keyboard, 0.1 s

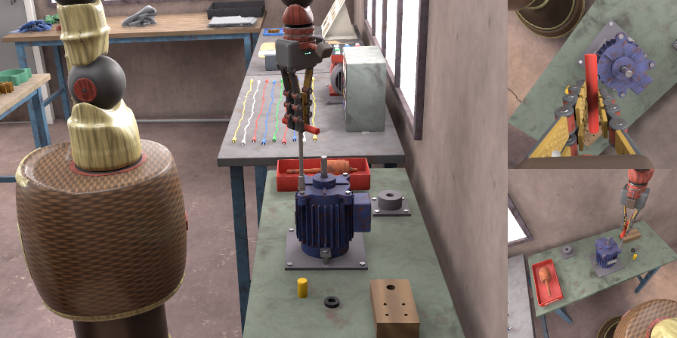R 77 446 1317, -1 100 0, 79 1 61, 13. Base. Camera 796, -2 39 92, 100 5 0

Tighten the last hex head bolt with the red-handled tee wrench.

> f2 x13
